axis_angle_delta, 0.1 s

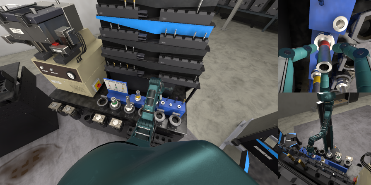R 393 -424 172, 0 0 -100, -32 95 0, 39, tips 0 -28 152, 24 14 152, -24 14 152. Base. Head -35 52. Camera 91 -43 835, 50 -35 -79, -57 -82 0

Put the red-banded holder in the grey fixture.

position: 0.0 0.0 -2.0; rotation: -0.83 -0.56 -0.02 0.2; gripper: 3.5; thumb: 0.0 0.3 0.0; index: -0.3 -0.2 0.0; middle: 0.3 -0.2 0.0
head: 0.2 0.0
